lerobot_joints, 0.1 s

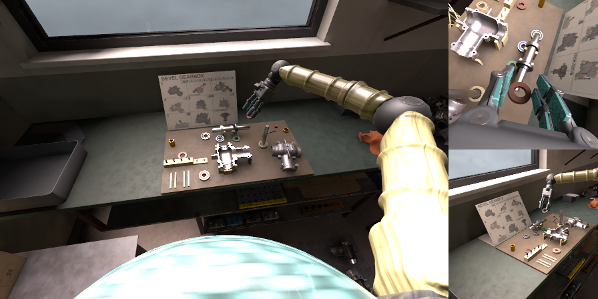R joints 88 36 84 68 125 75 -78, 898 -161 162, -16 54 -83, 97 23 -4, 46. Torso joints 714. Base. Head -2 49. Camera 128 -4 740, 66 -2 -75, -3 -100 0
{"j1.pos": 87.5, "j2.pos": 36.4, "j3.pos": 83.8, "j4.pos": 67.8, "j5.pos": 125.0, "j6.pos": 75.2, "j7.pos": -78.2, "grip.pos": 41, "t1.pos": 714.4, "forward.pos": 0.0, "left.pos": 0.0, "turn_left.pos": 0.0, "pan.pos": -1.8, "tilt.pos": 48.8}

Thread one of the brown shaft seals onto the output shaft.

{"j1.pos": 92.7, "j2.pos": 31.9, "j3.pos": 78.2, "j4.pos": 73.0, "j5.pos": 116.8, "j6.pos": 73.1, "j7.pos": -66.4, "grip.pos": 31, "t1.pos": 714.4, "forward.pos": 0.0, "left.pos": 0.0, "turn_left.pos": 0.0, "pan.pos": -1.7, "tilt.pos": 48.8}
